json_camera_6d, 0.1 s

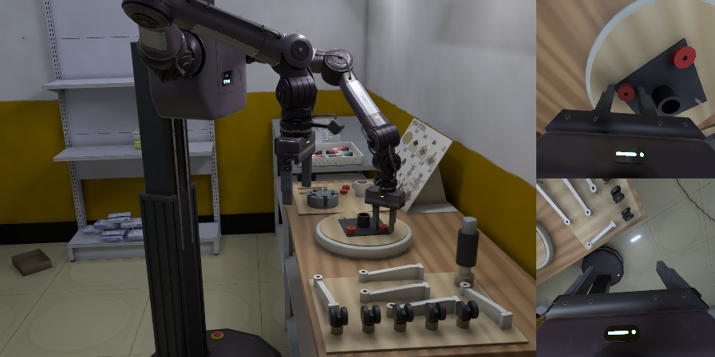R 63 24 1100, 3 95 30, -39 29 -88, 110. L 356 149 1582, 3 95 31, -80 -16 57, 40. Base. Camera 693, -3 -95 -30
{"right": {"position": [0.063, 0.024, 1.100], "rotation": [0.922, 0.093, -0.377, -0.387, 0.289, -0.876], "gripper": 0.110}, "left": {"position": [0.356, 0.149, 1.582], "rotation": [-0.594, 0.261, -0.761, -0.804, -0.161, 0.573], "gripper": 0.040}, "base": [0.000, 0.000, 0.000]}

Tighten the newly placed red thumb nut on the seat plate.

{"right": {"position": [0.062, 0.024, 1.100], "rotation": [0.922, 0.092, -0.377, -0.387, 0.288, -0.876], "gripper": 0.110}, "left": {"position": [0.355, 0.148, 1.582], "rotation": [-0.506, 0.276, -0.817, -0.862, -0.128, 0.490], "gripper": 0.040}, "base": [0.000, 0.000, 0.000]}
